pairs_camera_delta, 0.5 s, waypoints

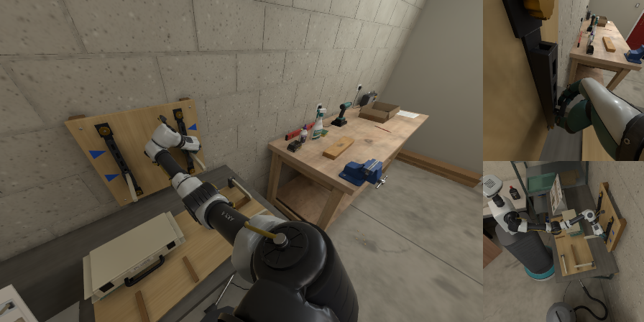R -267 -55 821, -31 45 84, 82 -33 48, 29, tips 13 24 124, 23 68 125, 5 69 125, -10 43 56, -22 42 51. Base. Head -60 36. Camera 707, 0 -81 -58

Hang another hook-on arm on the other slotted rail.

position x=-2 y=+1 z=-2 rotation rx=+0.0 ry=-0.3 rz=-0.3 grip=-15 thumb thumb_x=+7 thumb_y=+39 thumb_z=-16 index index_x=-1 index_y=-22 index_z=-7 middle middle_x=+0 middle_y=-17 middle_z=-8 ring ring_x=+0 ring_y=+0 ring_z=+0 little little_x=+0 little_y=+0 little_z=+0 | base forward=+0 left=+0 turn_left=+0.0 | head pan=+0.1 tilt=+0.0
